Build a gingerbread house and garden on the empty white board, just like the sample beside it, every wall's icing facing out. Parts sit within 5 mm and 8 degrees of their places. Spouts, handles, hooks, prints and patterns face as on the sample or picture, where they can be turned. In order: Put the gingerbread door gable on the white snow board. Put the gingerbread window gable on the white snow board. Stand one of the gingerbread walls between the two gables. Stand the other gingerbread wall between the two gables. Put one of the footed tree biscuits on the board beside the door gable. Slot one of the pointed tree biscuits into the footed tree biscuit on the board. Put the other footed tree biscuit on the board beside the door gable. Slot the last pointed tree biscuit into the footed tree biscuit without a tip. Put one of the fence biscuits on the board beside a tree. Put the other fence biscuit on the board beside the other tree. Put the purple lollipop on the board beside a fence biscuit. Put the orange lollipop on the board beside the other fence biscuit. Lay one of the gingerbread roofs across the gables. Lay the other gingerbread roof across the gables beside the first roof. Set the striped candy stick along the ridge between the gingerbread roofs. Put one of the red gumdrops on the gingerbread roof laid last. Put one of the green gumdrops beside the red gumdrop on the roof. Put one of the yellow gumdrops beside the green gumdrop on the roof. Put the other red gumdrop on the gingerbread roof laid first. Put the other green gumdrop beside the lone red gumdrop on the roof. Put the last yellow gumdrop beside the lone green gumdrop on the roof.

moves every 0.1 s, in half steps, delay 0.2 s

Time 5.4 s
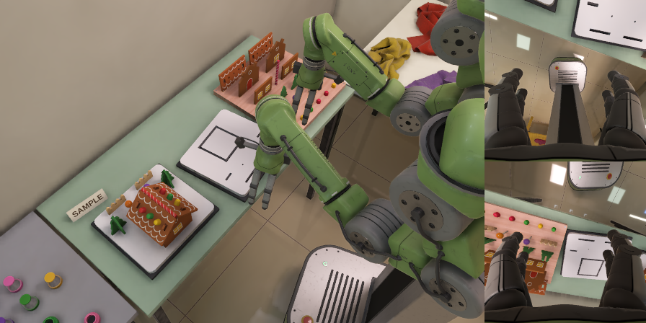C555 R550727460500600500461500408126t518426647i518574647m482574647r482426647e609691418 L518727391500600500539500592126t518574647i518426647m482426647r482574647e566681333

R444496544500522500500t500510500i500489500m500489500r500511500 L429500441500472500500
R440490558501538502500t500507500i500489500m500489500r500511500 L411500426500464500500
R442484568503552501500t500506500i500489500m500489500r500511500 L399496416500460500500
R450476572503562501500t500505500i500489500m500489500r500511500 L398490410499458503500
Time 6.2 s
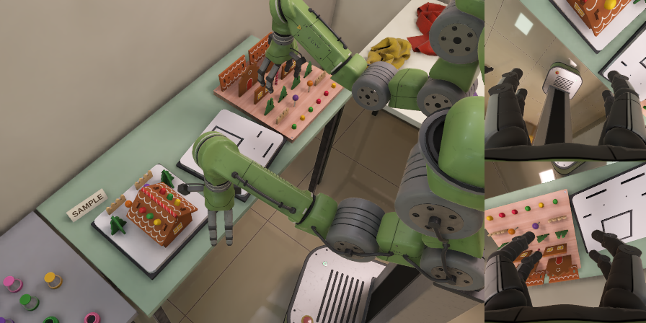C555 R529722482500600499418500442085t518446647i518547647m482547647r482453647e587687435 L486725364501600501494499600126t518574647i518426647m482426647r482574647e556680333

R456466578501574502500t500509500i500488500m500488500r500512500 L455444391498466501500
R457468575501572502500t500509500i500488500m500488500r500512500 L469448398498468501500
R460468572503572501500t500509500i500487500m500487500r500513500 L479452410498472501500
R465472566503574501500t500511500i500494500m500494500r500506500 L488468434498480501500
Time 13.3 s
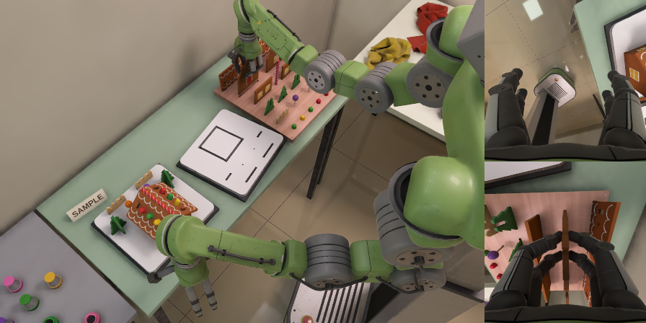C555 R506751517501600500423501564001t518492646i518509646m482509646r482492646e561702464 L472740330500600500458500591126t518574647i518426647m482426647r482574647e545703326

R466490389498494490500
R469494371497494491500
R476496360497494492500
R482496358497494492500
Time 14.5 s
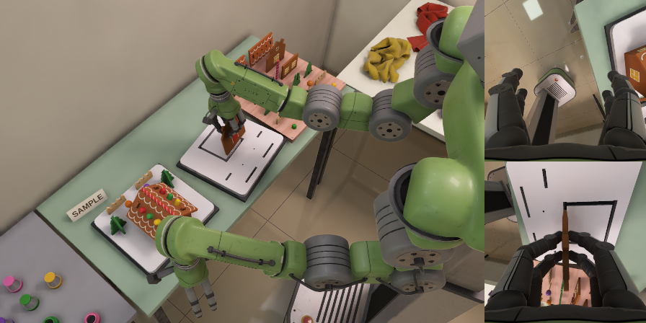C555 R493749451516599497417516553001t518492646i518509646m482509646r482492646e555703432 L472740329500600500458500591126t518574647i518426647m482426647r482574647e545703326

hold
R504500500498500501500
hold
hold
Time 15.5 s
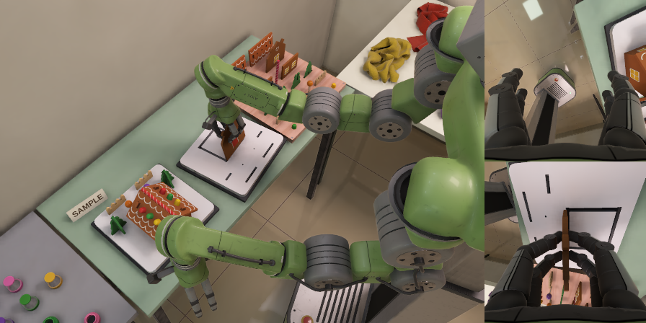C555 R493751448517598496416517552001t518492646i518509646m482509646r482492646e555704431 L472740329500600500458500591126t518574647i518426647m482426647r482574647e545703326

hold
hold
R503500501
R503504501
R503508501e496500501
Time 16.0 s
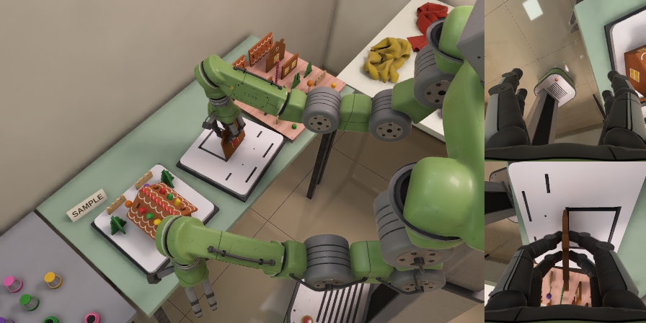C555 R493751448517598496416517552001t518492646i518509646m482509646r482492646e555704431 L472740329500600500458500591126t518574647i518426647m482426647r482574647e545703326

R503508501e496498501
R502506499e494498502
R500504500e494498502
R496502501e492494503
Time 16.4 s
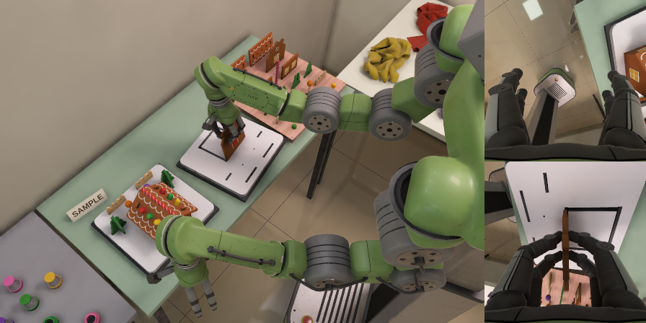C555 R492753448517598496416517552001t518492646i518509646m482509646r482492646e555704431 L472740329500600500458500591126t518574647i518426647m482426647r482574647e545703326

R496500501e490494502
R497500499501498502500e496496500 Le498502501
R498498494502498506500e502500495 Le498504501
R504498492505500509500e513512489
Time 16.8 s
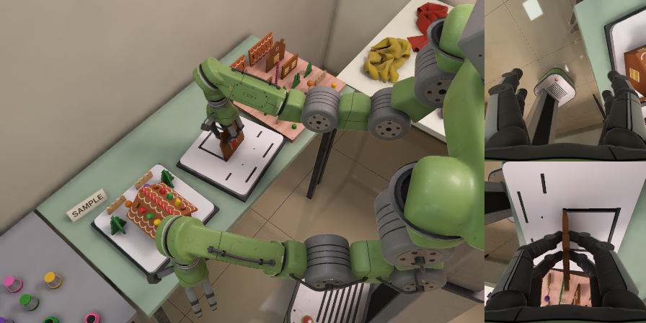C555 R491754448517598496416517552001t518492646i518509646m482509646r482492646e555704431 L472740329500600500458500591126t518574647i518426647m482426647r482574647e545703326

R509500490509500512500
R514502491508500516500
R516504492506500517500
R518506496503500514500
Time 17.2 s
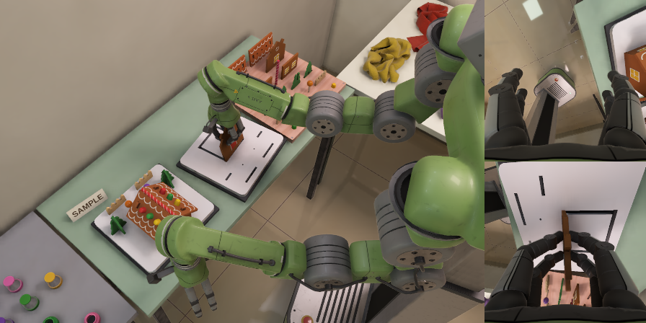C555 R492754447511599500415509552001t518492646i518509646m482509646r482492646e558706429 L472740329500600500458500591126t518574647i518426647m482426647r482574647e545703326

R515510499500498513500
R511512502497500510500
R510512503
R505504502498500501500
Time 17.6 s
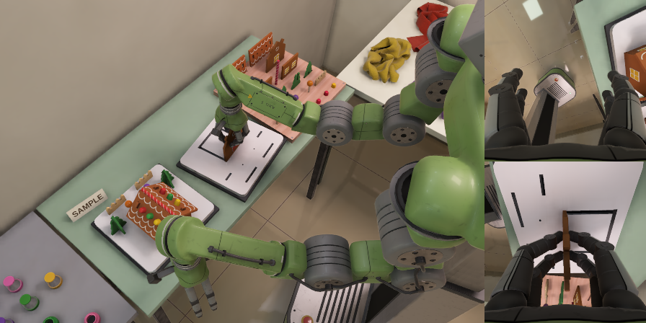C555 R494756446501600502414499551001t518492646i518509646m482509646r482492646e565713427 L472740329500600500458500591126t518574647i518426647m482426647r482574647e545703326

hold
R503498501
hold
Rt500511495i500482491m500483492r500516492
Rt500504499i500494498m500494498r500506498
Rt500499500i500501500m500501500r500499500
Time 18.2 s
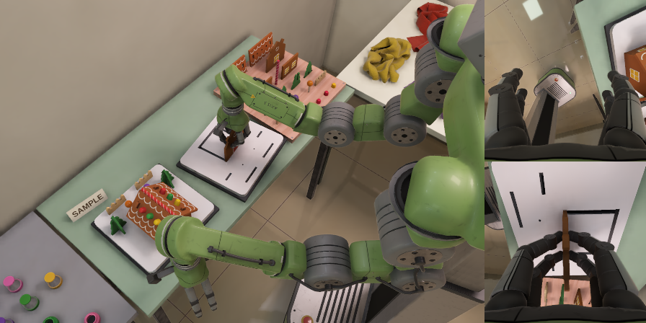C555 R495757447500600501414499551001t518492646i518509646m482509646r482492646e567715428 L472740329500600500458500591126t518574647i518426647m482426647r482574647e545703326

Rt500499500m500501500r500499500
Rt500498499i500502499m500502499r500499499
Rt500498499i500502499m500502499r500498499
Rt500497500i500503500m500503500r500497500
Rt500498500m500502500
Rt500498500i500501500
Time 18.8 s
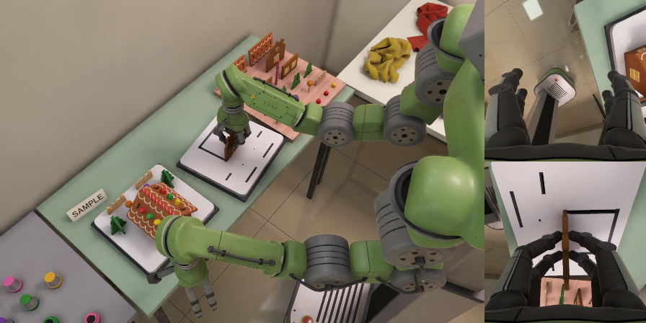C555 R495757447500600501414499552007t518489646i518512646m482512646r482489646e567715428 L472740329500600500458500591126t518574647i518426647m482426647r482574647e545703326

R502492499
R502484499t500499500r500499500
R503468501
R503454501
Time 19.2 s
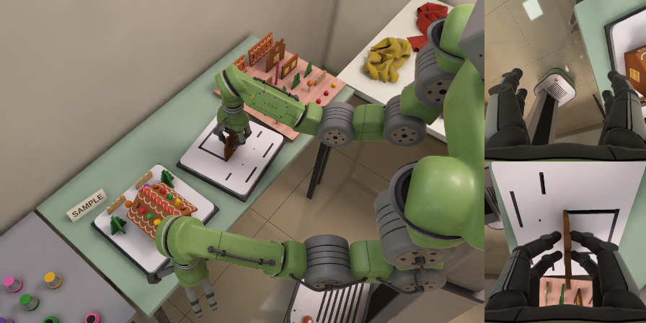C555 R495756447500600501414499552011t518487646i518514646m482514646r482487646e567715428 L472740329500600500458500591126t518574647i518426647m482426647r482574647e545703326

R503442503
R507436508
R513434525
R522440543
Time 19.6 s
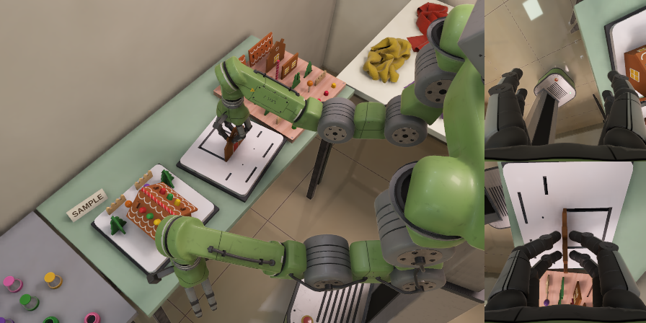C555 R495748447500600501414499551011t518487646i518514646m482514646r482486646e566710428 L472740329500600500458500591126t518574647i518426647m482426647r482574647e545703326

R533452571500502500500
R539464594
R543478612500504500500
R544488618499506498500
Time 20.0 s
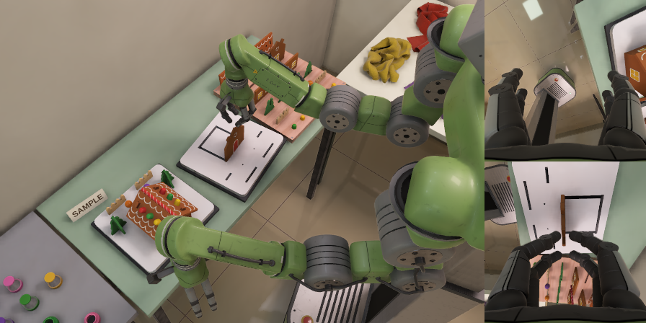C555 R499736455499600501415499552011t518487646i518514646m482514646r482486646e567702431 L472740329500600500458500591126t518574647i518426647m482426647r482574647e545703326

R542496621499506498500
R540498621500506500500
R541500623503506501500
R543498623503506501500
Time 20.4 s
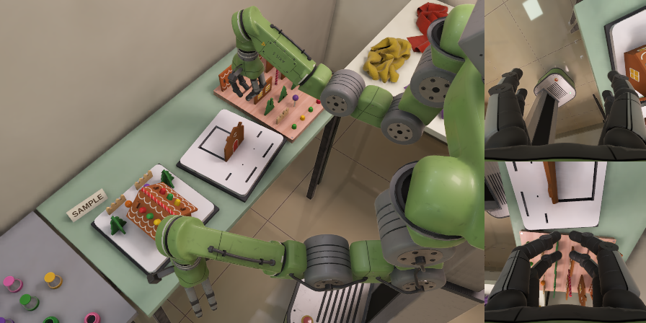C555 R507733479500600500416500555011t518487646i518514646m482514646r482486646e569698442 L472740329500600500458500591126t518574647i518426647m482426647r482574647e545703326

R542498621502506499500
R542498621502506499500
R544502620502506499500
R546506619501506502500
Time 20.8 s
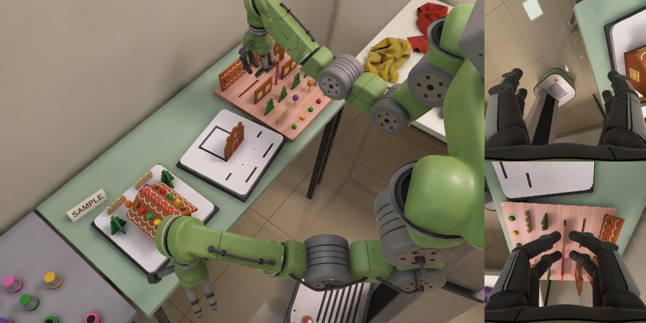C555 R515734505500600500419500558011t518487646i518514646m482514646r482486646e569696455 L472740329500600500458500591126t518574647i518426647m482426647r482574647e545703326

R547510617501506502500
R550514614503506501500
R547518600
R540522581503504501500
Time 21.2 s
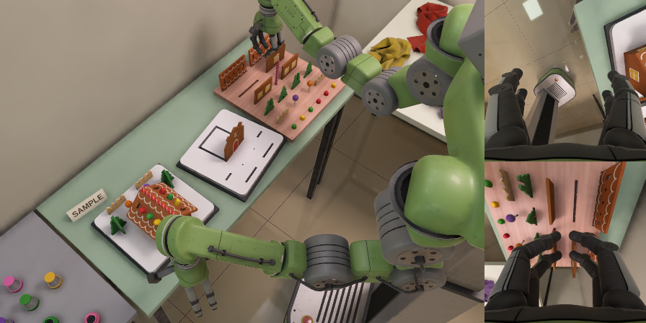C555 R523735526500600499421501561011t518487646i518514646m482514646r482486646e570692471 L472740330500600500458500591126t518574647i518426647m482426647r482574647e545703326

R527522556
R514520533
R505516513
R503510501
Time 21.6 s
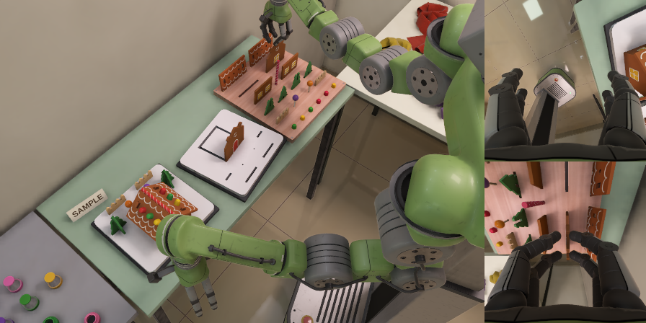C555 R533740547500600499423501564011t518487646i518514646m482514646r482486646e572686482 L472740330500600500458500591126t518574647i518426647m482426647r482574647e545703326

R500504496
hold
hold
hold
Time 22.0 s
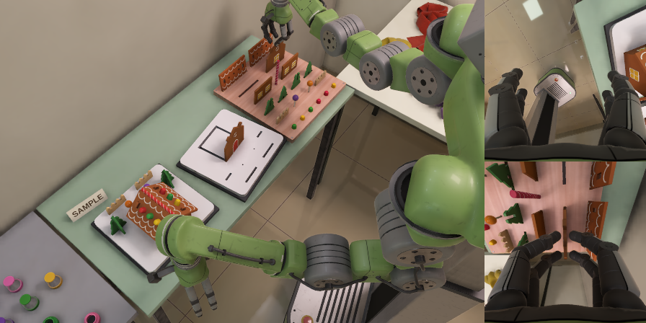C555 R533742550500600500423500564011t518487646i518514646m482514646r482486646e572686483 L472740330500600500458500591126t518574647i518426647m482426647r482574647e545703326

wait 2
R500496494
hold
R502498493
hold
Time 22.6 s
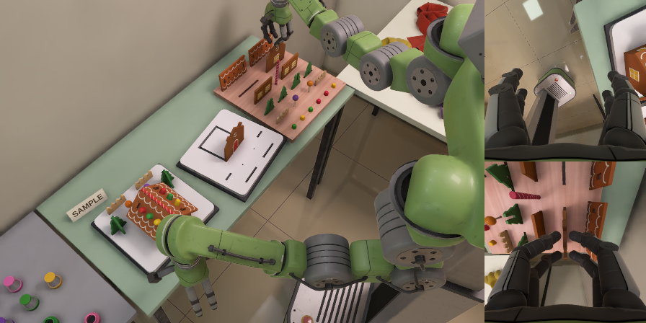C555 R533742549500600500423500564011t518487646i518514646m482514646r482486646e572686483 L472740330500600500458500591126t518574647i518426647m482426647r482574647e545703326

hold
R501520497t500498500i500502500m500502500r500498500
R501544497t500496500i500503500m500503500r500497500
R501560497
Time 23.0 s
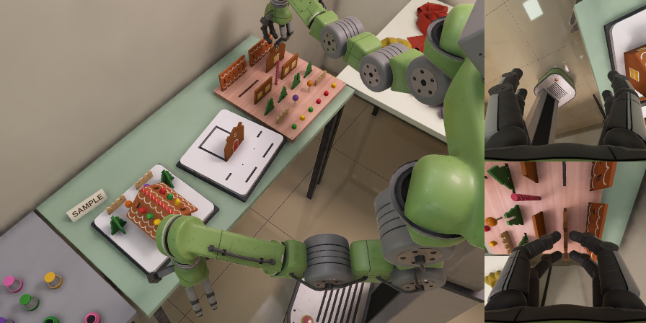C555 R533742549500600500423500564011t518487646i518514646m482514646r482486646e572687482 L472740330500600500458500591126t518574647i518426647m482426647r482574647e545703326

R502558499
R503548497
R503530497
R501512497
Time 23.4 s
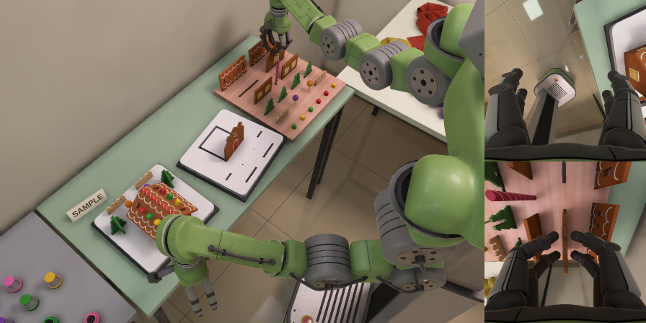C555 R533753549500600500423500564018t518483646i518516646m482517646r482484646e572689483 L472740330500600500458500591126t518574647i518426647m482426647r482574647e545703326

hold
hold
R501500497t500502500i500498500m500498500r500502500
R501502497t500504500i500496500m500496500r500504500
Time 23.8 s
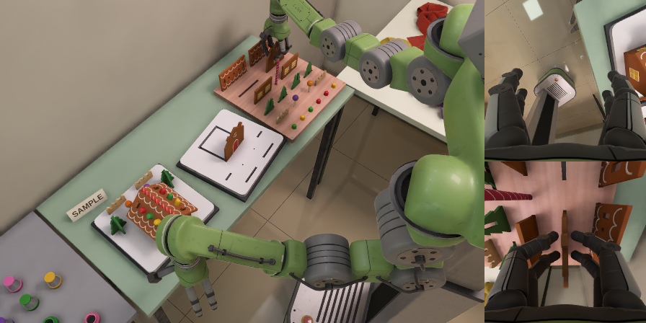C555 R533758549500600500423500564018t518483646i518517646m482517646r482483646e572690483 L472740330500600500458500591126t518574647i518426647m482426647r482574647e545703326

hold
Rt500504500i500496500m500496500r500504500
Rt500504500i500496500m500496500r500504500
Ri500496500m500496500r500504500
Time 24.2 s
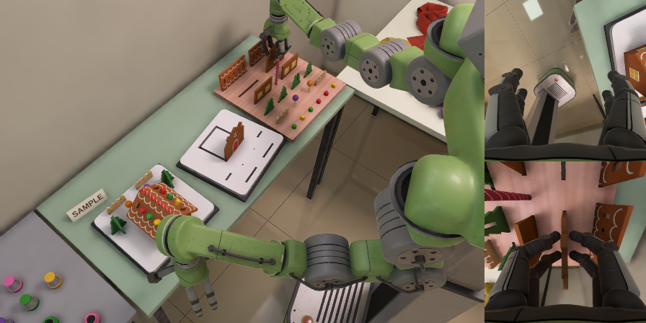C555 R533758549500600500423500564011t518486646i518513646m482514646r482487646e572690483 L472740330500600500458500591126t518574647i518426647m482426647r482574647e545703326

Rt500504500i500496500m500496500r500504500
Rt500504500i500496500m500495500r500505500
Rt500502499i500496498m500496498r500504498
Rt500507496i500487494m500487494r500513494
Rt500513493i500479489m500479489r500521489
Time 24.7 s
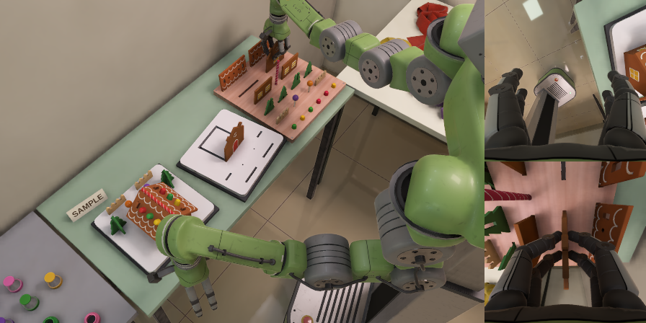C555 R533758549500600500423500564005t518490647i518510647m482510647r482490647e572690483 L472740330500600500458500591126t518574647i518426647m482426647r482574647e545703326

Rt500515492i500478488m500478488r500522488
Rt500514493i500479489m500479489
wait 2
R503494497
R503490497
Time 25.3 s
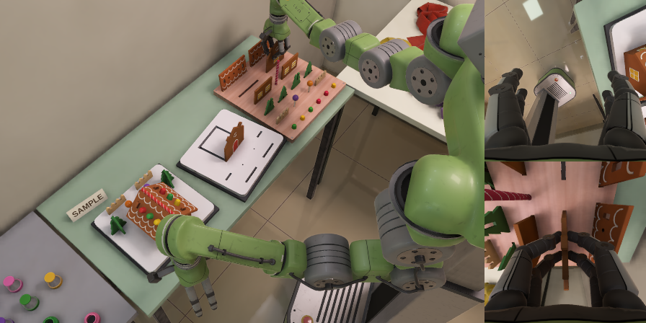C555 R533758549500600500423500564001t518491645i518508646m482509646r482491646e572690483 L472740330500600500458500591126t518574647i518426647m482426647r482574647e545703326

R503482497
R500474496
R500468496
R500466494
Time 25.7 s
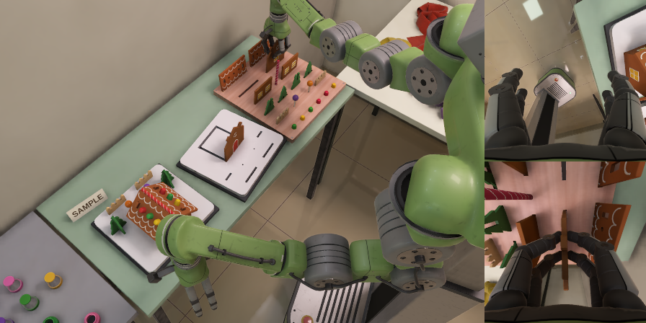C555 R533756549500600500423500564001t518491645i518508646m482509646r482491646e572690482 L472740330500600500458500591126t518574647i518426647m482426647r482574647e545703326

R498466488500494500500
R493466481502484499500
R482466468503468501500
R471468455501454502500
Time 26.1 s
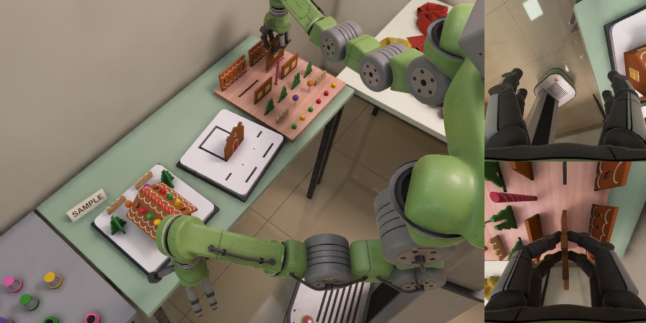C555 R532750548500600500421500562001t518491645i518508646m482509646r482491646e572690482 L472740330500600500458500591126t518574647i518426647m482426647r482574647e545703326

R461470442501442502500
R457470435501432504500
R456472433501428504500
R456470433503428503500
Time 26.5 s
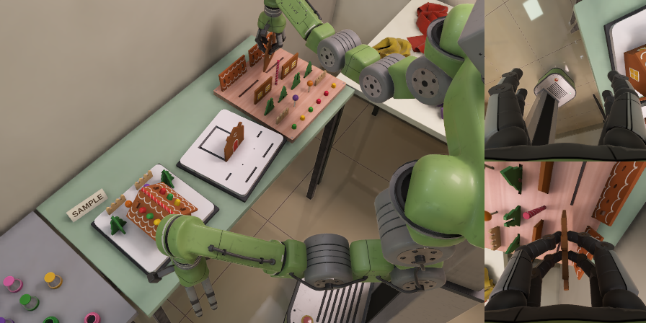C555 R526744539498600501405498531001t518491645i518508646m482509646r482491646e571693476 L472740330500600500458500591126t518574647i518426647m482426647r482574647e545703326

R456470433503430501500
R456472433504430500500
R456474433505428502500
R455476431505428502500
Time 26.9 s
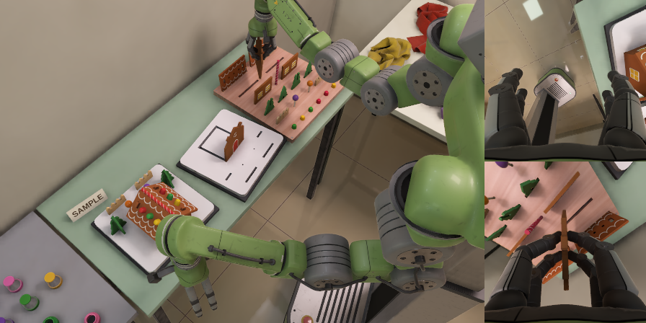C555 R517739527495600502401496487001t518491645i518508646m482509646r482491646e568695468 L472740330500600500458500591126t518574647i518426647m482426647r482574647e545703326

R455478431505428502500
R455484429505428502500
R457492430505430502500
R460500432507430502500e489496464 Le498502501
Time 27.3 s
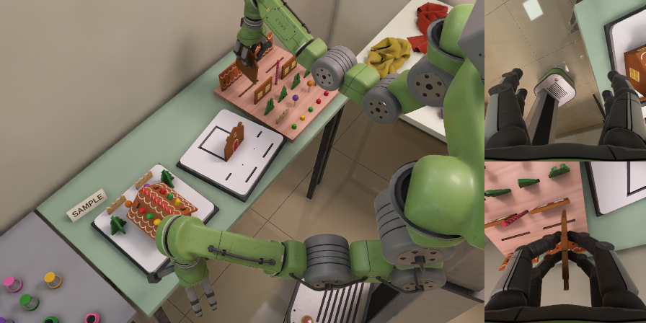C555 R506734512492600503424496435001t518491645i518508646m482509646r482491646e565695461 L472740330500600500458500591126t518574647i518426647m482426647r482574647e545703326

R462510433507430502500
R463518435507430502500
R465522434509430501500
R463518435509430501500
